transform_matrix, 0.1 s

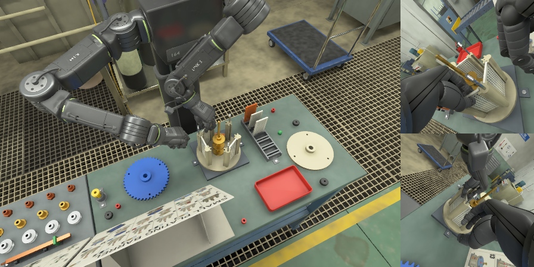R 411 -197 152, 0 4 -100, 1 100 4, 17, tips 13 24 104, 20 54 106, 5 54 105, -8 34 55, -18 33 50. L 382 -75 129, 3 4 -100, -81 -58 -5, 2, tips 12 -31 104, 20 -44 106, 6 -46 105, -8 -35 51, -18 -34 46. Base. Camera 837 -281 824, -53 21 -82, 44 90 -6
right matrix: -1.000 0.014 -0.002 0.411 0.014 0.999 0.037 -0.197 0.003 0.037 -0.999 0.152; gripper: 0.017; thumb: 0.013 0.024 0.104; index: 0.020 0.054 0.106; middle: 0.005 0.054 0.105; ring: -0.008 0.034 0.055; little: -0.018 0.033 0.050
left matrix: 0.585 -0.810 0.032 0.382 -0.811 -0.584 0.041 -0.075 -0.015 -0.050 -0.999 0.129; gripper: 0.002; thumb: 0.012 -0.031 0.104; index: 0.020 -0.044 0.106; middle: 0.006 -0.046 0.105; ring: -0.008 -0.035 0.051; little: -0.018 -0.034 0.046
base: 0.000 0.000 0.000

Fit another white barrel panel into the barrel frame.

right matrix: -1.000 0.014 -0.002 0.411 0.014 0.999 0.036 -0.197 0.003 0.036 -0.999 0.152; index: 0.020 0.055 0.106; ring: -0.008 0.034 0.056
left matrix: 0.585 -0.811 0.032 0.381 -0.811 -0.584 0.040 -0.076 -0.014 -0.049 -0.999 0.127; gripper: 0.000; thumb: 0.013 -0.031 0.104; index: 0.020 -0.044 0.105
